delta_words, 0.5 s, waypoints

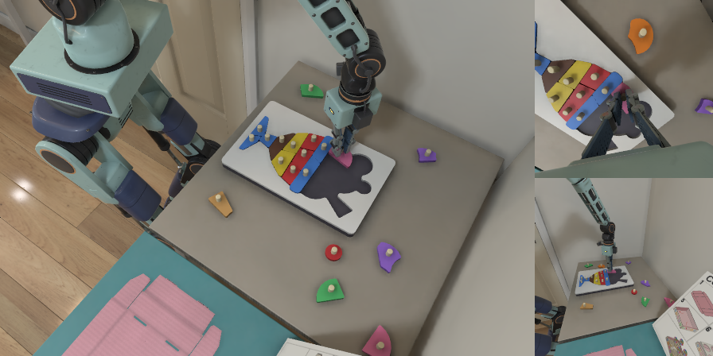R 169 840 594, 0 100 0, 90 0 44, 11. Base. Camera 1634, 0 86 52, 100 0 0

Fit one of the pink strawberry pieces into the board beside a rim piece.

R up 9 open 7 B500500500
